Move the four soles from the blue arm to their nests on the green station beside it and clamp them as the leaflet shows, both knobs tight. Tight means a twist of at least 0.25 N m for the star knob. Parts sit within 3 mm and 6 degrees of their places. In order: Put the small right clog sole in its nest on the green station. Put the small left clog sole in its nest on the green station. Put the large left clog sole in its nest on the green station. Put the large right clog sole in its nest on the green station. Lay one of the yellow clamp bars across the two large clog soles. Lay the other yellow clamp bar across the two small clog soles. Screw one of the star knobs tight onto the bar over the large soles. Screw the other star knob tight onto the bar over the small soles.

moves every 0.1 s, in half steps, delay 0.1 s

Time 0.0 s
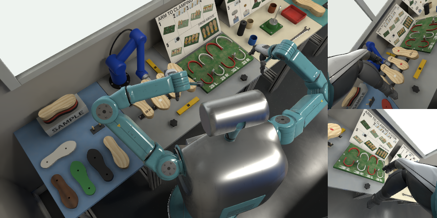C561 R613769466500600500470500595096t515488623i521606624m504606625e675761415 L510754418500600500530500405096t515512623i521394624m504394625e449717370

hold
B501499505
B504496517
B509493533
B513490548
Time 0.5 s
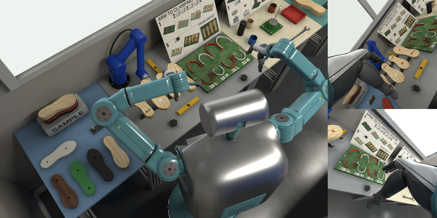C561 R609769468500600500466500594096t515488623i521606624m504606625e674761419 L508754417500600500534500406096t515512623i521394624m504394625e449717368

B516488559
B518486565
B518486566
B516487562
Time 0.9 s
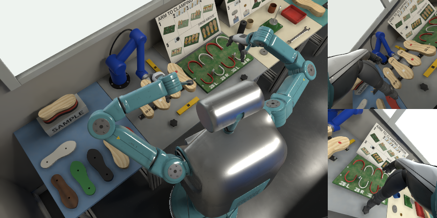C561 R586769483500600500450500586096t515488623i521606624m504606625e660761444 L496754414500600500551500414096t515512623i521394624m504394625e447717355

B514489554
B512491543
B508494529
B503498512
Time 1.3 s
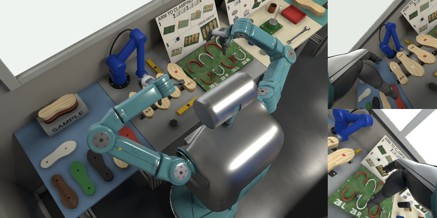C561 R565770492500600500437500578096t515488623i521606624m504606625e642761466 L486754410500600500563500423096t515512623i521394624m504394625e447717343

hold
hold
hold
hold
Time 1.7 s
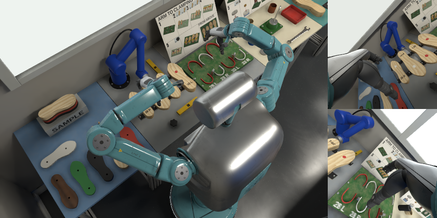C561 R563769492500600500436500577096t515488623i521606624m504606625e639761469 L486754409500600500564500423096t515512623i521394624m504394625e447717341

hold
hold
R482504486500494500500t500502501i500498501m500498500 L487500488
R462512469500486500500t500507501i500493501m500492500 L473500476
